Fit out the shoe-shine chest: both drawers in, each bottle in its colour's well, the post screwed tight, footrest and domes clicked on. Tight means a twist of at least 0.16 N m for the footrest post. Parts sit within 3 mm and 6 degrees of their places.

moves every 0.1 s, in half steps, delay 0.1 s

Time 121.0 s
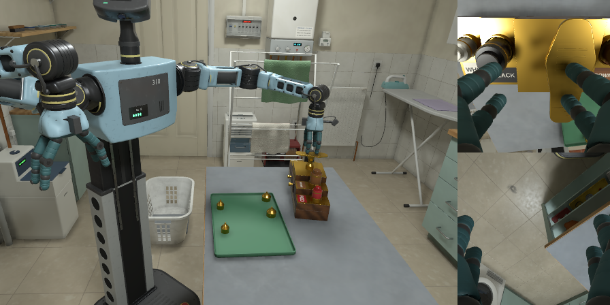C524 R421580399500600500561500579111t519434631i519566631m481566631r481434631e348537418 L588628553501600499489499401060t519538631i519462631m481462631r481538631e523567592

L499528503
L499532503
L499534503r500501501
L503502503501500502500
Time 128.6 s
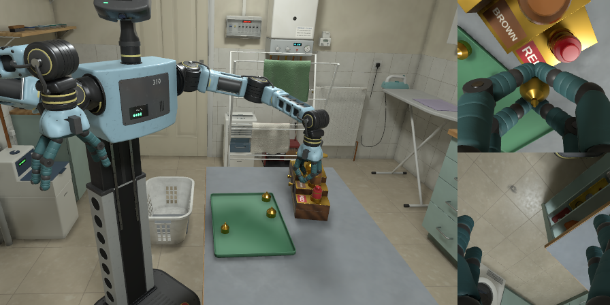C524 R421580399500600500561500579111t519434631i519566631m481566631r481434631e347537418 L579638506499600500582501443000t519506630i519495630m481495630r481502630e530574562

L540514499500482496500
hold
hold
hold
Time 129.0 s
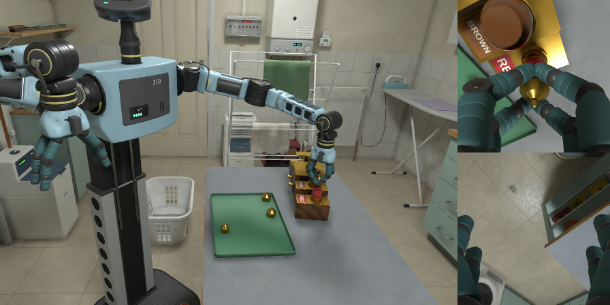C524 R421580399500600500561500579111t519434631i519566631m481566631r481434631e347537418 L586640505500600500588500452000t519506630i519495630m481495630r481502630e530574556

L499500503
hold
hold
L498504501
L496510502
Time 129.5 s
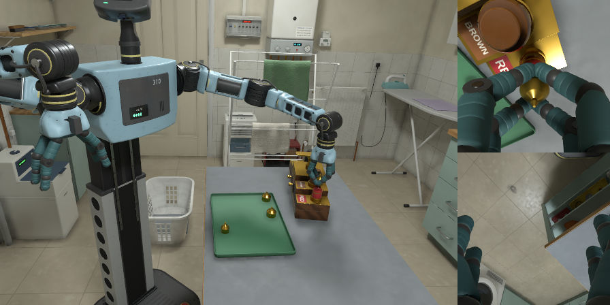C524 R421581399500600500561500579111t519434631i519566631m481566631r481434631e347537418 L586640505500600500588500452000t519506630i519495630m481495630r481502630e530575556

L496516502
L496520502
L499520503
L499520503
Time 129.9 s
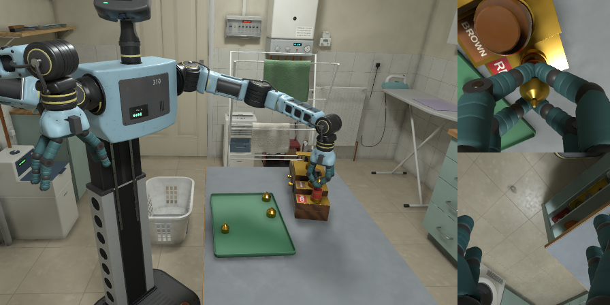C524 R421580399500600500561500579111t519434631i519566631m481566631r481434631e347537418 L586643505500600500588500452000t519506630i519495630m481495630r481502630e529576556

hold
hold
hold
hold
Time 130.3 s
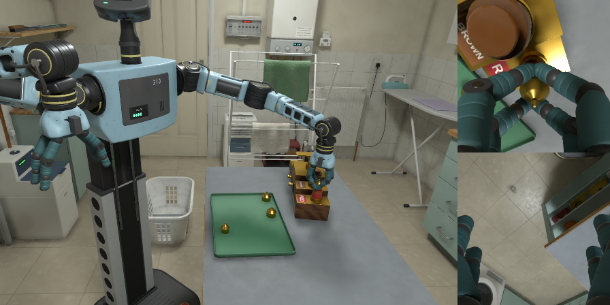C524 R421580399500600500561500579111t519434631i519566631m481566631r481434631e347537418 L586645505500600500588500452000t519506630i519495630m481495630r481502630e529576555

hold
hold
hold
hold
L496498502
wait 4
Lt500497499i500506497m500506497r500495497
Lt500506500i500495500m500495500r500507500
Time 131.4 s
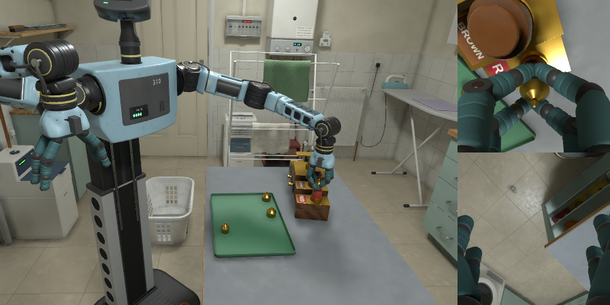C524 R421580399500600500561500579111t519434631i519566631m481566631r481434631e347537418 L586645505500600500588500452000t519507630i519495630m481494630r481502630e529576555

Lt500511501i500487501m500488501r500516501
Lt499511501i500486501m500486502r500517502
Lt499508501i500488501m500488502r500515502
Lt500503500i500495500m500495500r500506500
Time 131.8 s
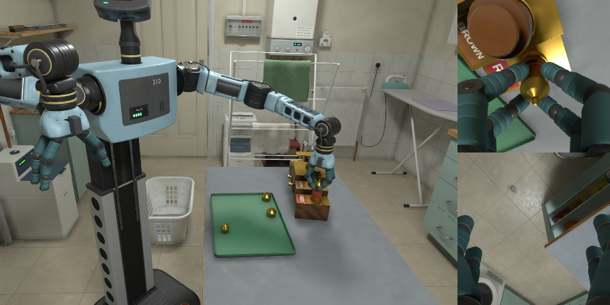C524 R421580399500600500561500579111t519434631i519566631m481566631r481434631e347537418 L586645505500600500588500452015t519516631i519485631m481486631r481514630e529576555

Li500499500m500499500r500501500
L499498503
L499484503i500501500
L498468501
L495458498
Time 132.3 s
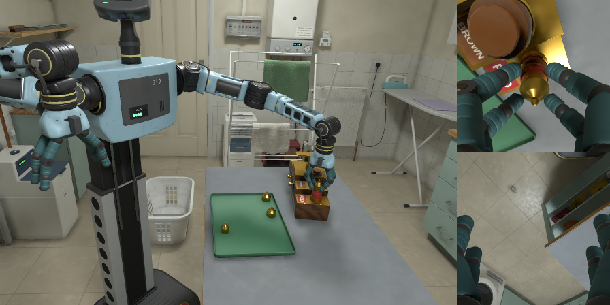C524 R421580399500600500561500579111t519434631i519566631m481566631r481434631e347537418 L586644505500600500588500452022t519519631i519481631m481481631r481519631e530576556

L493458492
L486472482
L484488476
L487496479
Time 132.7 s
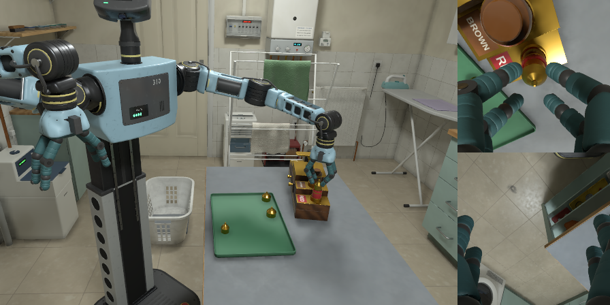C524 R421580399500600500561500579111t519434631i519566631m481566631r481434631e347537418 L585639503501600500588500452022t519519631i519481631m481481631r481519631e530574556

hold
L496500495
hold
hold
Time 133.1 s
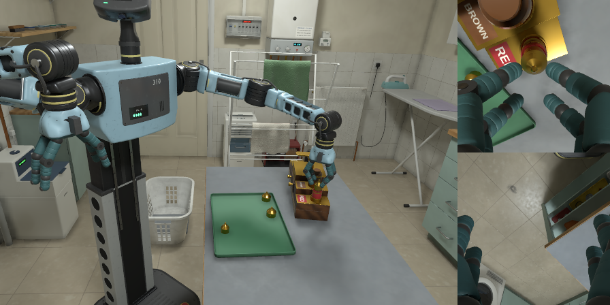C524 R421581399500600500561500579111t519434631i519566631m481566631r481434631e347537418 L584639501501600500588500452022t519519631i519481631m481481631r481519631e530574555

hold
Lt500495500i500505500m500505500r500495500
hold
L499502503t500495500i500505500m500505500r500495500
L499506503t500497499i500505498m500506498r500494498
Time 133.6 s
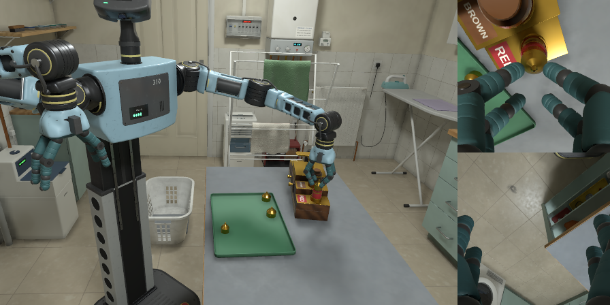C524 R421580399500600500561500579111t519434631i519566631m481566631r481434631e347537418 L584639501500600500588500452015t519515631i519484631m481485631r481516631e530574555

L499510503t500487494i500520491m500521490r500480491
L499514503t500495498i500508497m500508497r500492497
L497514503t500490496i500515493m500514493r500486493
L496516502t500486494i500520489m500518490r500482490
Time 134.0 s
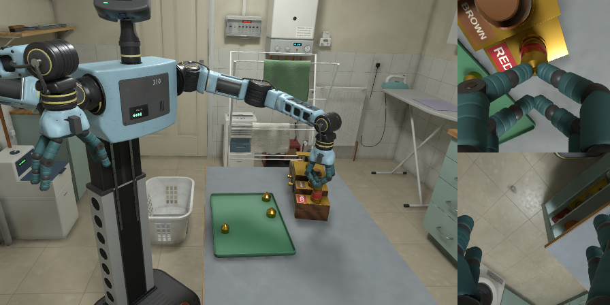C524 R421580399500600500561500579111t519434631i519566631m481566631r481434631e347537418 L584640501501600500588500452002t519510629i519492629m481494628r481506628e530575554

L499520503t500488494i500519490r500483490
L499524503t500489495i500518491m500516491r500484491
L499528503t500490496i500516493m500514493r500486493
L499532503i500516492
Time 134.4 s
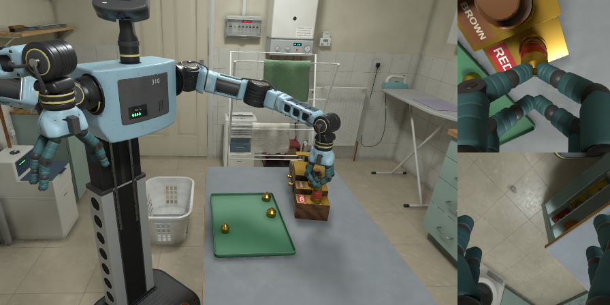C524 R420581399500600500561500579111t519434631i519566631m481566631r481434631e348537418 L584640501502600500588499452001t519509629i519492628m481495628r481506628e529575554

L502536504t500489496i500517492m500515492r500485492
L502540504
L503504503
Lt500491497i500513494m500511494r500488494
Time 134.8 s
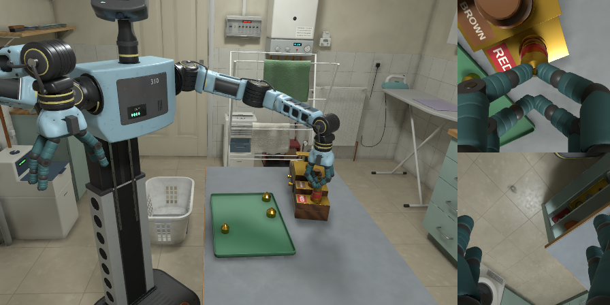C524 R420580399500600500561500579111t519434631i519566631m481566631r481434631e348537418 L584641501502600501588498452001t519509629i519492628m481495628r481506628e529575553

Lt500493498i500511496m500509496r500490496
Lt500492497i500513495m500511495r500489495
Li500515494m500512494r500488494
Lt500491496i500516492m500513493r500487493
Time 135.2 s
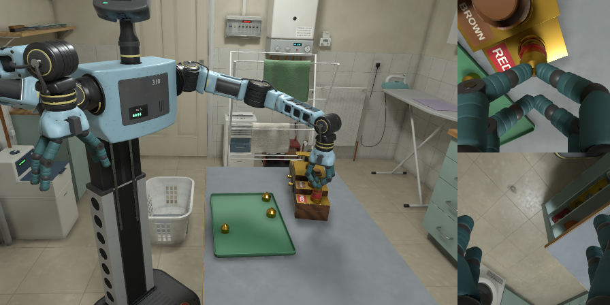C524 R421581399500600500561500579111t519434631i519566631m481566631r481434631e348537418 L584640501501600501588500452001t519509629i519492629m481495629r481506629e530575553

L497492503t500495499i500508497m500507497r500493497
L494470502t500499500i500499500m500499500r500501500
L470462495t500502500i500497500m500498500r500502500
L430472483498500501500t500504500i500496500m500496500r500504500
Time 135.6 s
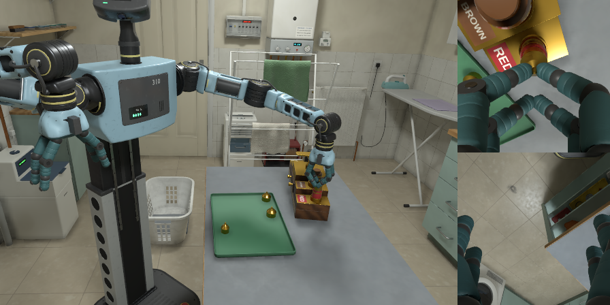C524 R421581399500600500561500579111t519434631i519566631m481566631r481434631e348537418 L584640501501600501588500452003t519510630i519491629m481494629r481507629e530575554

L392496473t500509500i500491500m500490501r500510501
L370518466t500509501i500492501m500488502r500511502
L361532461501498502500t500507501i500493501r500509501
L359540460i500496501m500494501r500506501
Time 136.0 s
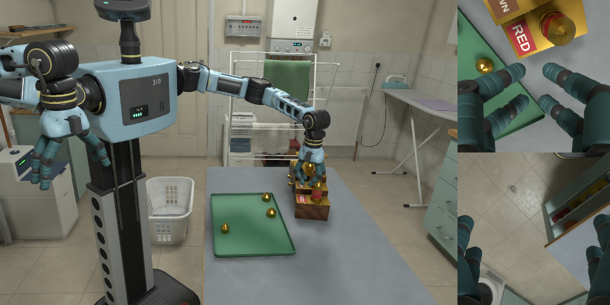C524 R421580399500600500561500579111t519434631i519566631m481566631r481434631e347537418 L568638496501600500588499452020t519519630i519482630m481484630r481516630e530575563

L358544458m500496501
L357546461499498503500i500498501r500502501
L357546461
L357548461499498503500
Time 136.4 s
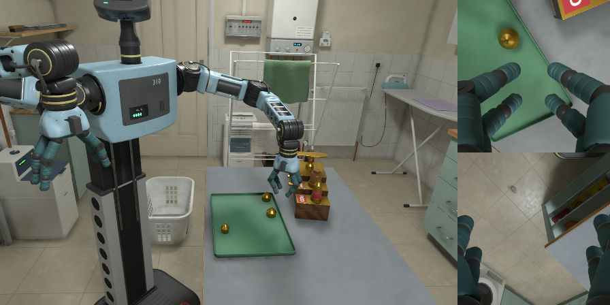C524 R421581399500600500561500579111t519434631i519566631m481566631r481434631e347537418 L547645489501600500588499453026t519521631i519479631m481479631r481521631e529579563

L359548460499498503500
L359548460t500501501
L361550459
L361552461
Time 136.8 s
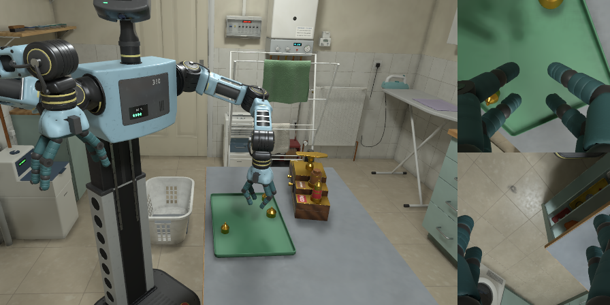C524 R421580399500600500561500579111t519434631i519566631m481566631r481434631e348537418 L525652483501600500589499454027t519521631i519479631m481479631r481521631e527585557

L374552467498498501500
L398548472e480532450
L428536482
L459522491
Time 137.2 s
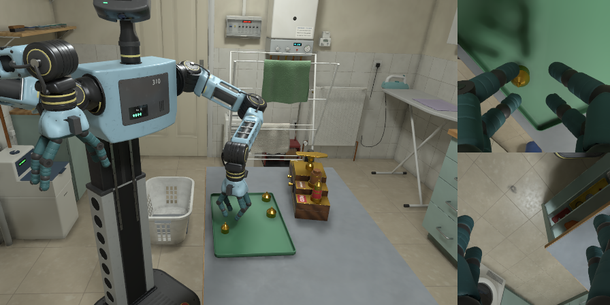C524 R421581399500600500561500579111t519434631i519566631m481566631r481434631e347537418 L506660477501600500589499455027t519522632i519479631m481479631r481521631e524590549

hold
hold
hold
hold
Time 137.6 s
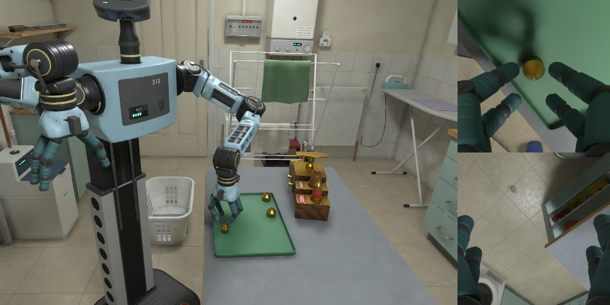C524 R421581399500600500561500579111t519434631i519566631m481566631r481434631e348537418 L502662476500600500589500455027t519522632i519479631m481479631r481521631e523591548

hold
hold
L502500504
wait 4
L499512503t500494500i500505500m500505500r500494500
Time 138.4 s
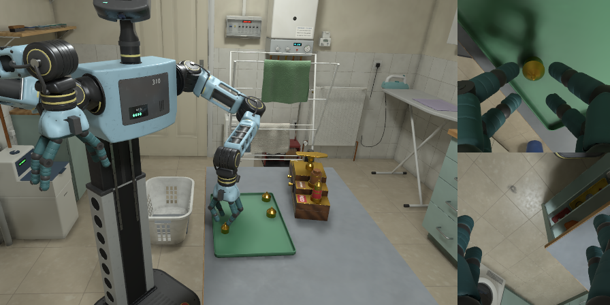C524 R421581399500600500561500579111t519434631i519566631m481566631r481434631e347537418 L502663476500600500589500455027t519522632i519479631m481479631r481521631e524591548

L501526502
L501540502t500494500i500505500m500506500r500494500
L502548504t500494500i500505500m500506500r500494500
L499546503500500500500t500494500i500505500m500506500r500494500
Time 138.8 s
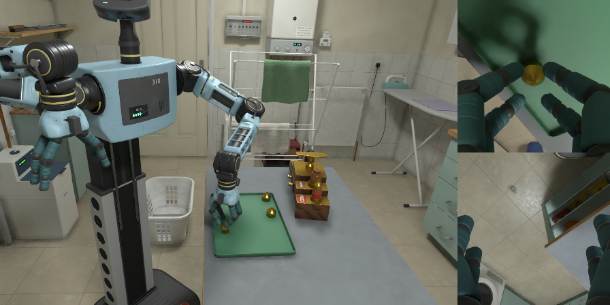C524 R421581399500600500561500579111t519434631i519566631m481566631r481434631e347537418 L503668476500600500589500455014t519514632i519484631m481485631r481514631e522593547

L499540503t500494500i500505500m500506500r500494500
L499526503500500500500t500494500i500505500m500506500r500494500
Li500505500m500503500r500494500
Lt499497498i500503498m500504498r500496498
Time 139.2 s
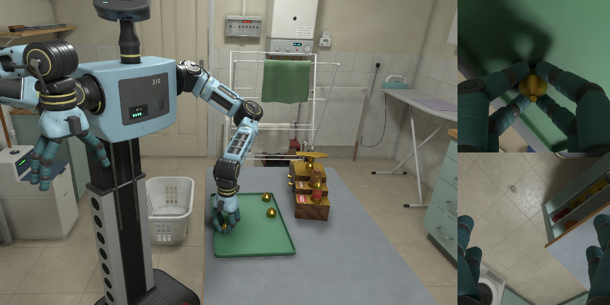C524 R421581399500600500561500579111t519434631i519566631m481566631r481434631e347537418 L502673476500600500589500455003t519508632i519489631m481490632r481508632e521595547

Lt499494496i500508496m500509495r500492495
Lt500491495i500513494m500514493r500488493
Li500513494r500487493
hold
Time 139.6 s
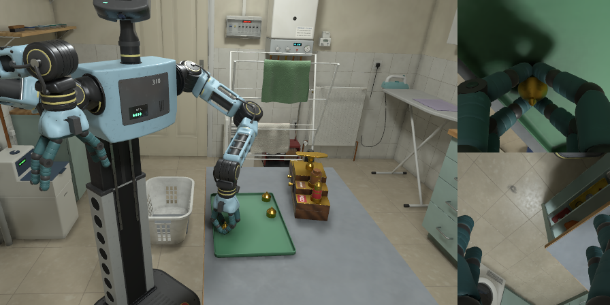C524 R421581399500600500561500579111t519434631i519566631m481566631r481434631e348537418 L503673476500600500589500455000t519505630i519492630m481493630r481506630e521595547

L499494503
L503472507
L510446515
L530424537
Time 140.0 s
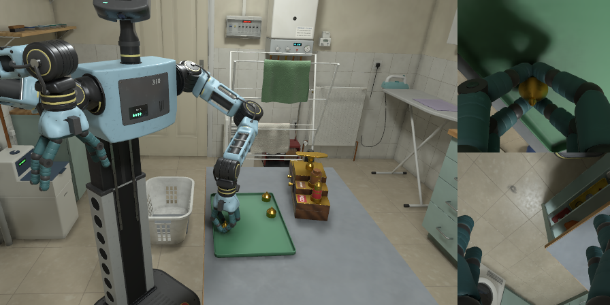C524 R421581399500600500561500579111t519434631i519566631m481566631r481434631e347537418 L503670477500600500589500455000t519505630i519492630m481493630r481506630e522594548

L550412560
L567410581
L577416594
L584422600500502500500
